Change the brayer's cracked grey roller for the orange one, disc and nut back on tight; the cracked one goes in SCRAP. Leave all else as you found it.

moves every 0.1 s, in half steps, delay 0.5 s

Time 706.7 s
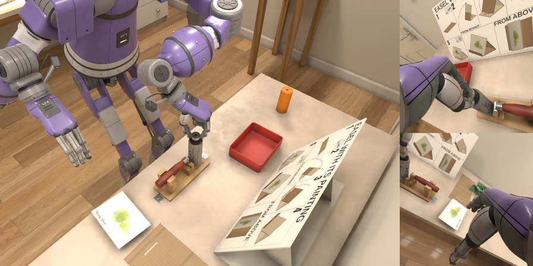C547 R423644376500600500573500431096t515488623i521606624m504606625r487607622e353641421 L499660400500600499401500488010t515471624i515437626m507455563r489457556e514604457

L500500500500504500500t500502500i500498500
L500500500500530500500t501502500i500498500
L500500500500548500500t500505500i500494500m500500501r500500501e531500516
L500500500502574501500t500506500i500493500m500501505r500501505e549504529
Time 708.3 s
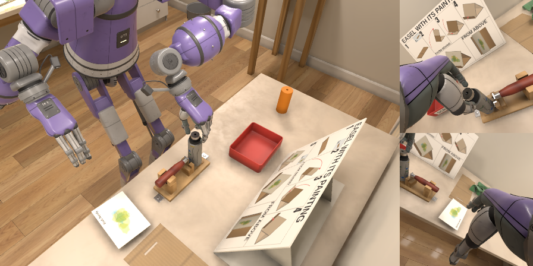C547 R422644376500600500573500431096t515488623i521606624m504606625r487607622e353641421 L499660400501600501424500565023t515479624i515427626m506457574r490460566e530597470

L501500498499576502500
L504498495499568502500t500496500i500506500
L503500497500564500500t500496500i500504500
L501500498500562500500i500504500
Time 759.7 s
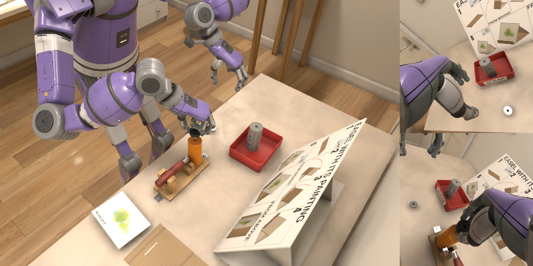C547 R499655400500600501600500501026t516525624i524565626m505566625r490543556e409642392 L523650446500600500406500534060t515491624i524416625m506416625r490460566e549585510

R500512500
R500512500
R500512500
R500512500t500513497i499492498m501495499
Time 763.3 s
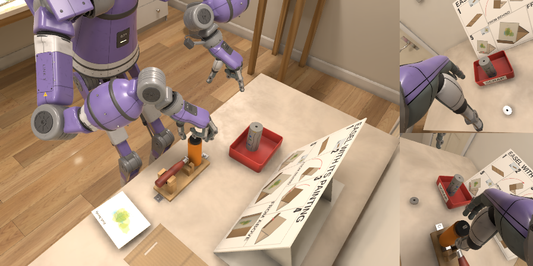C547 R499661400500600501600500501051t515514624i524579625m507580625r490540566e407644394 L523652446500600500406500534064t515509624i515404626m506457574r490460566e549586510

R421482435e420472495 L479574482t500491500i500502500e481550463
R419484434e422470499 L483558486t500494500
R419484434499500502500e426466500 L489538491i500507499
R421482433e431462501 L495518496t500501500i500501500
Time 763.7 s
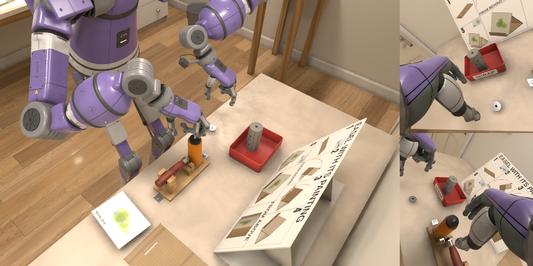C547 R491651393501600500600499501051t515514624i524580625m507580625r490540566e404639390 L518667442500600500406500534044t515497625i515419625m506457574r490460566e547594501

R422484434e435464505 L498506499t500496500
R423484437e443464509
R423482437e448466508 Lt500499500
R427484441 Lt500498500
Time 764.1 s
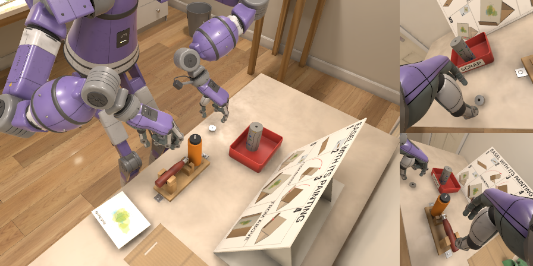C547 R474648380501600500600499501051t515514624i524580625m507580625r490540566e387633388 L514681439500600500406500533034t515488625i515422625m506457574r490460566e543604493

R436488446
R453490460
R470494474
R483496486
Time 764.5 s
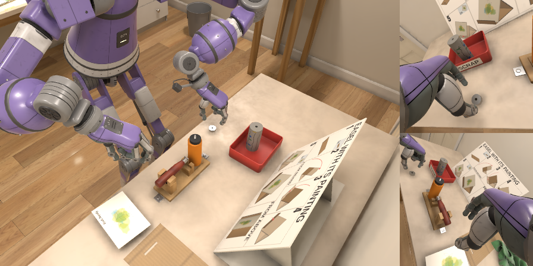C547 R457644366501600500600499502051t515514624i524580625m507580625r490540566e372626390 L514682438500600500406500533030t515485625i515423625m506457574r490460566e543606492

hold
hold
R500500500
L500502500t500498500i500501500
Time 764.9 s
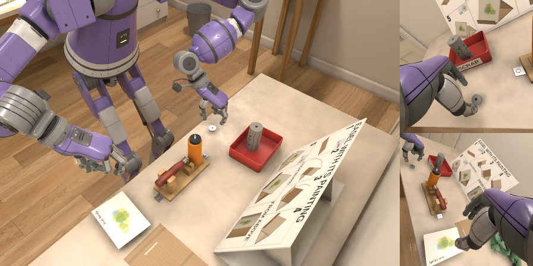C547 R445641356501600500600499501051t515514624i524580625m507580625r490540566e365621391 L514682438500600500406500533029t515484625i515423625m506457574r490460566e543606492

L499510502500502500500t500496499i500504499
L499522502500504500500t500498500i500501500
L500534500500504500500t500496500i500504500
L500540500501504498500t500499500i500501500
L498536499t500496500i500504500
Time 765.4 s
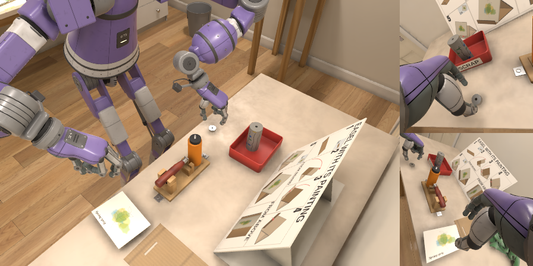C547 R444641354500600500600500501051t515514624i524580625m507580625r490540566e365620391 L514683438500600500406500533029t515484625i515423625m506457574r490460566e543606492

L500528500498500499500t500496500i500504500
L502516501t500496500
Lt500496500i500504500
Lt500496500i500504500
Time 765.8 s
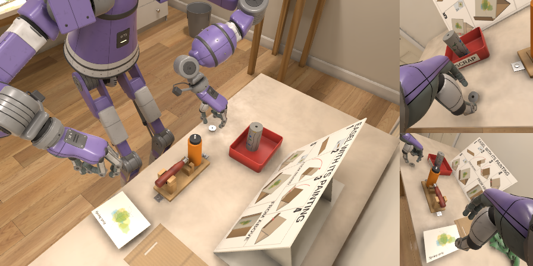C547 R444641355500600500600500501051t515514624i524580625m507580625r490540566e365620391 L514689438500600500406500535023t515480624i515427625m506457574r490460566e542610492

Lt500495500i500504500
Lt500495500i500504500
Lt500494500i500505500
Lt500494500
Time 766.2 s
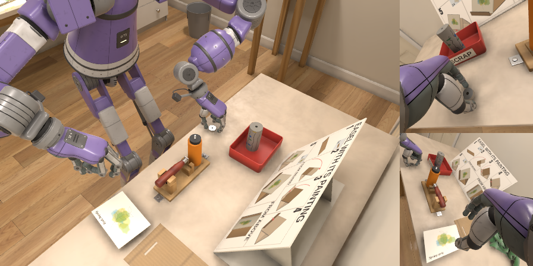C547 R444641355500600500600500501051t515514624i524580625m507580625r490540566e365620391 L514693438500600500407501536019t515477624i516430625m506457574r490460566e541612492

Lt500494500i500505500
Lt500497499i500501499
Lt500493498i500506498m500499499
Lt501488496i501511496m500500497r500500497
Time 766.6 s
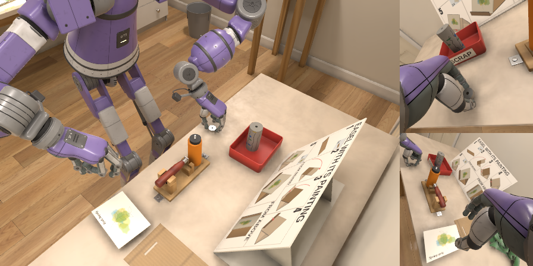C547 R444641355500600500600500501051t515514624i524580625m507580625r490540566e365620391 L514693438500600500407500536013t515474625i516435625m506457574r490460566e541612492

Lt501485496i501513497
Lm500500497r500500497
Lm500500497r500500497
L500496500i502512496m500500497
L500482497m500500497r500500497e501484496
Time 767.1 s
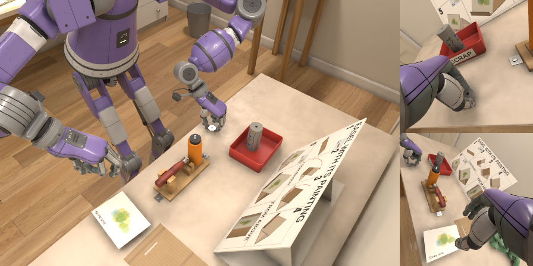C547 R444641355500600500600500501051t515514624i524580625m507580625r490540566e365620391 L514693438500600500407500536011t515473625i516437625m506457574r490460566e541612492

L498462490500496500500e502474491
L491442474500490500500m500500497r500499497e495472475
L481430458500482500500e487474457
L474422441500476500500m500500497r500499498e474474441
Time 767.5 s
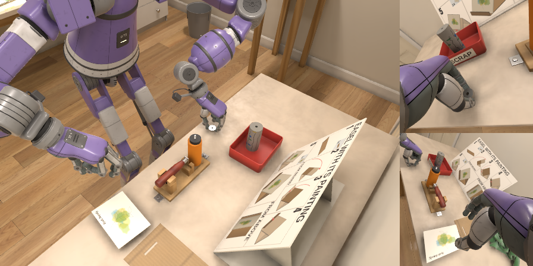C547 R444641355500600500600500501051t515514624i524580625m507580625r490540566e365620391 L514693438500600500407501535010t515472624i515438626m506456570r490460562e541612492

L472422431500472500500e465476433
L470422427500470500500m500499498r500499499e457476430
L472424429502472501500e454456427
L472422429500472500500e447428426
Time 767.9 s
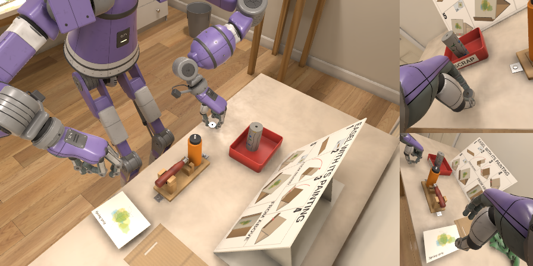C547 R444641355500600500600500501051t515514624i524580625m507580625r490540566e365620391 L513686436500600500405501532010t515472625i515438625m506456567r490460559e541608490

L473426430498472499500m500499499r499499499e442438435
L473434430498472499500e439468443
L475450437500474500500
L479472453500480500500
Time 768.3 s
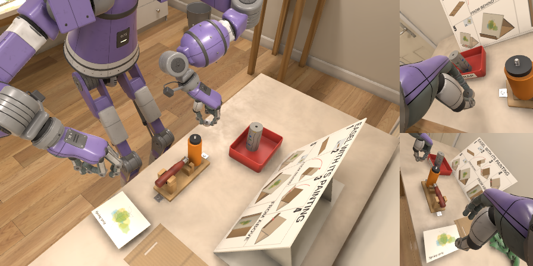C547 R444641354500600500600500501051t515514624i524580625m507580625r490540566e365620391 L506667420500600500401500510010t515472625i515438625m506456564r490458557e532600472

L488486468500488500500
L495496485500494500500
hold
hold
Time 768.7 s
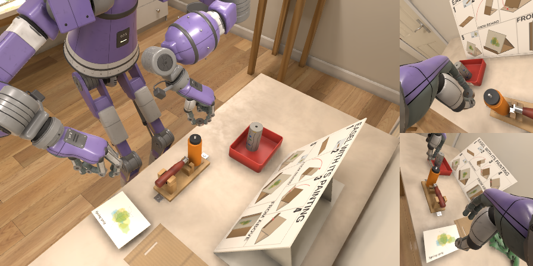C547 R444641354500600500600500501051t515514624i524580625m507580625r490540566e365620391 L501653407501600500400501492010t515472625i515438625m506455563r489457556e522592462

hold
L502504501
L503508500
L503510500
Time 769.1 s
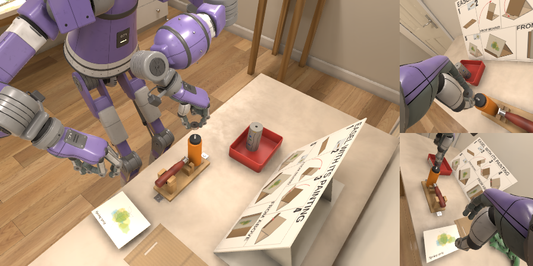C547 R444641355500600500600500501051t515514624i524580625m507580625r490540566e365620391 L498649400500600501402500482010t515472625i515438625m506455563r489457556e514591456

L503510500
L502510501
L502510501
L502512501
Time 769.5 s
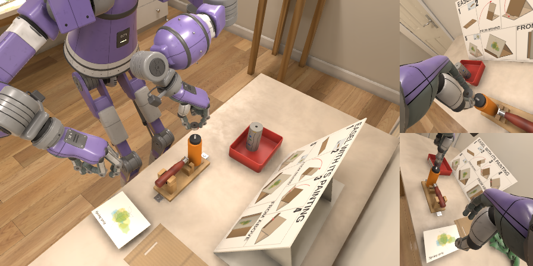C547 R444641355500600500600500501051t515514624i524580625m507580625r490540566e365620391 L499650400501600500402501482010t515472625i515438625m506455563r489457556e514592457

L501512498
L501510498
L500510500
L499512502
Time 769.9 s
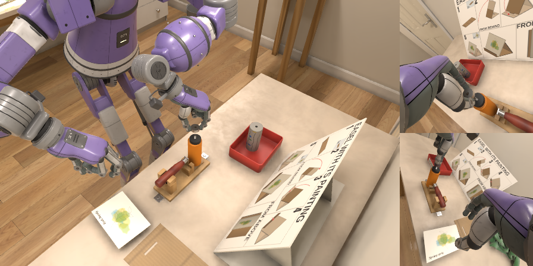C547 R444641355500600500600500501051t515514624i524580625m507580625r490540566e365620391 L499652400500600500402500482010t515472625i515438625m506455563r489457556e515593457

L500512500
L500510500
L500510500
L500510500e502518501
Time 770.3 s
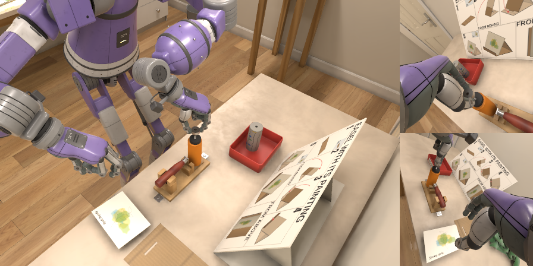C547 R444641355500600500600500501051t515514624i524580625m507580625r490540566e365620391 L499655400501600500402501482010t515472625i515438625m506455563r489457556e514595457

L500510500e500522500
L500510500e500518503
L500510500
L500508500
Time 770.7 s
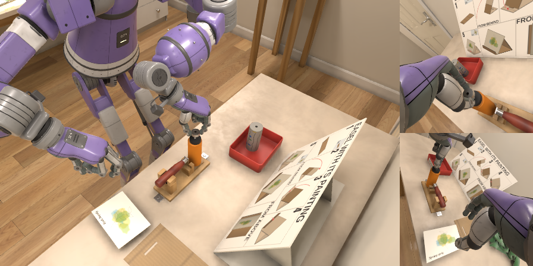C547 R444641355500600500600500501051t515514624i524580625m507580625r490540566e365620391 L499657400500600500402501482010t515472625i515438625m506455563r489457556e514596457

R500500500 L500500500
hold
hold
hold
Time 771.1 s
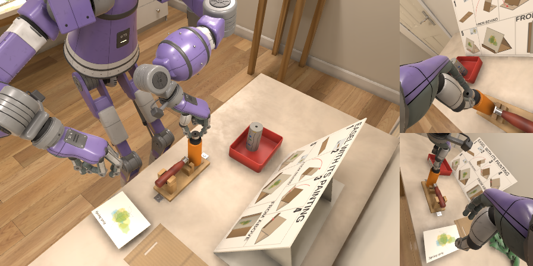C547 R444641354500600500600500501051t515514624i524580625m507580625r490540566e365620391 L499659400500600500402500482010t515472625i515438625m506455563r489457556e514599457

hold
hold
L500500500500502500500
L500502500500516500500
L502502501499534502500
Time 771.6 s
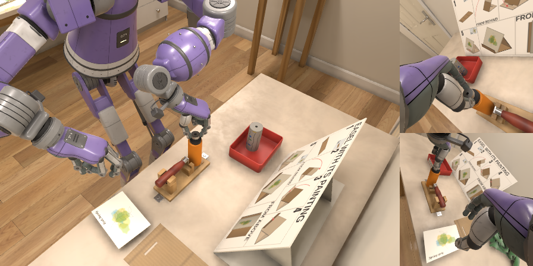C547 R444641355500600500600500501051t515514624i524580625m507580625r490540566e365620391 L499659400500600500402501482010t515472625i515438625m506455563r489457556e514600457

L500502500499564502500e545502533
L500502500500592500500
L500502500500604500500
L500502500500606500500e563476562
L500502500500606500500
L499502502500608500500t499486496e555478571
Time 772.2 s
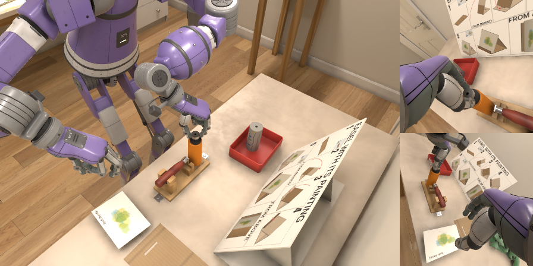C547 R444641354500600500600500501051t515514624i524580625m507580625r490540566e365620391 L499659400500600500400500493010t515472625i515438625m506455563r489457556e517599459

L499502502500604500500
L499502502500606500500
L500502500502596501500e523478538
L502502501502580501500
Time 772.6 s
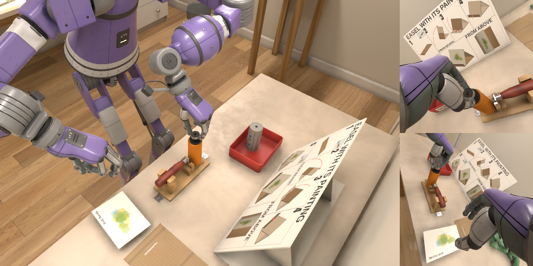C547 R444641355500600500600500501051t515514624i524580625m507580625r490540566e365620391 L499659400500600500420500559010t516472625i515438625m506455563r489457556e529596469

L502502501500574503500
L503502500500570503500
L503502497500570500500
L501502498500570500500e495558493
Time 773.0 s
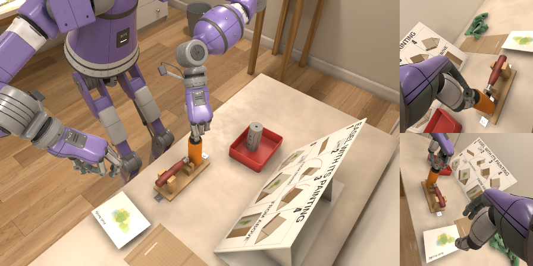C547 R444641354500600500600500501051t515514624i524580625m507580625r490540566e365620391 L499659400501600500485500599010t515471624i515437625m506455563r489457556e539592483

L500502500500578500500e486582486
L500502500500586500500t500489497i502512496
L499502502502578501500t500495499i501505499
L499502502502556501500t500501500i500499500
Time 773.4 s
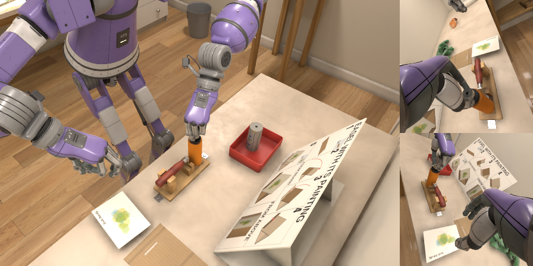C547 R444641355500600500600500501051t515514624i524580625m507580625r490540566e365620391 L499659400501600500546500589010t515471624i515437625m506455563r489457556e541591485

L500502500500528500500t500501500
L500500500498502499500t500502500i500498500
L500500500501476498500t500502500i500498500
L501500498500456500500t500504500i500496500
